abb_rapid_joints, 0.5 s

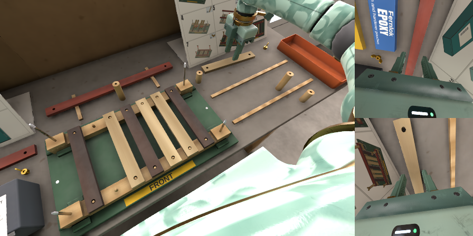R joints 71 64 -60 77 113 -110 -38, 521 -488 869, 0 1 -100, -99 11 0, 42. L joints 68 64 -54 85 115 -117 -36, 509 464 882, -1 0 -100, 100 -1 -1, 42. Torso joints 268. Base. Head -30 59. Camera 154 -34 1287, 45 -26 -86, -50 -87 0
T_ROB_R: MoveAbsJ [71.4,64.0,-60.0,77.3,113.1,-110.1,-38.1], vmax, fine, tool0;
T_ROB_R: g_MoveTo 42.1;
T_ROB_L: MoveAbsJ [67.6,64.4,-53.8,84.8,115.1,-116.9,-35.9], vmax, fine, tool0;
T_ROB_L: g_MoveTo 42.1;
Set_torso [267.8];
Set_base [0.0,0.0,0.0];
Set_head [-30.0,58.9];

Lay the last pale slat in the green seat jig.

T_ROB_R: MoveAbsJ [67.3,62.7,-59.8,75.5,108.9,-104.2,-41.6], vmax, fine, tool0;
Set_base [0.1,0.1,0.0];
